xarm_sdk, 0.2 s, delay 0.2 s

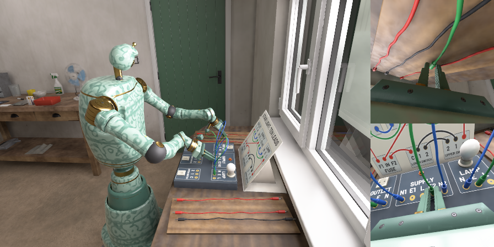R 561 -35 68, 83 0 -55, 0 -100 0, 11. L 612 380 30, 49 30 -82, -53 85 0, 16. Base. Camera 623 -1114 717, -17 91 -37, 98 16 -7
right.set_servo_cartesian([560.5, -34.9, 67.9, -179.5, -56.4, -0.4])
right.set_gripper_position(83)
left.set_servo_cartesian([612.0, 379.6, 30.5, -179.9, 34.9, -147.8])
left.set_gripper_position(121)
base.move(0.0, 0.0, 0.0)

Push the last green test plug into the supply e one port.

right.set_servo_cartesian([560.3, -35.5, 59.6, -179.6, -54.9, -0.3])
right.set_gripper_position(0)
left.set_servo_cartesian([616.2, 374.4, 29.0, -179.8, 34.9, -147.7])
left.set_gripper_position(145)
